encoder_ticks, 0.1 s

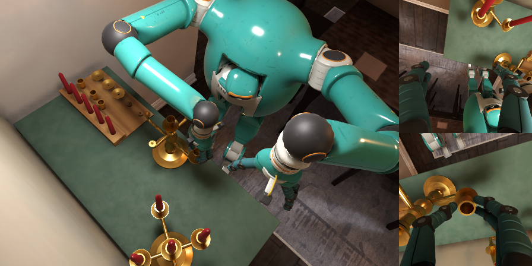R joints 112 38 -87 105 -81 78 -158, 399 5 199, 0 -1 -100, 39 92 -1, 30, tips 0 -24 146, 12 23 147, -12 24 147. L joints 114 63 -61 84 -73 114 -37, 489 208 442, 0 0 -100, 0 -100 0, 126, tips 0 75 145, 12 -74 147, -12 -74 147. Torso joints 458. Base. Camera 746 138 1014, -44 -17 -88, -52 85 10
3318,2482,1063,3247,1123,2933,251,30,0,-24,146,12,23,147,-12,24,147,3347,2762,1356,3004,1218,3347,1623,126,0,75,145,12,-74,147,-12,-74,147,458,0,0,2048

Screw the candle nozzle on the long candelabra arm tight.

3318,2483,1063,3248,1122,2931,254,28,0,-22,146,12,20,147,-12,21,147,3347,2763,1357,3004,1218,3347,1623,126,0,75,145,12,-74,147,-12,-74,147,458,0,0,2048
